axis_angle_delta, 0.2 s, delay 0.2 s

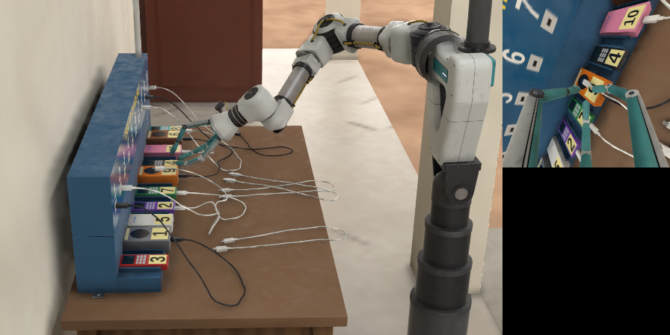R 702 -337 121, 78 -15 -60, -59 12 -80, 28, tips 0 -20 199, 18 10 199, -18 10 200. Base. Camera 664 1859 1052, -7 -91 -40, -100 8 0

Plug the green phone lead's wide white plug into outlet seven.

position: 1.5 -0.5 -0.3; rotation: 0.02 0.01 1.00 3.5; thumb: 0.0 0.0 0.0; index: 0.0 0.0 0.0; middle: 0.0 -0.1 0.0
base: 0.0 0.0 0.0
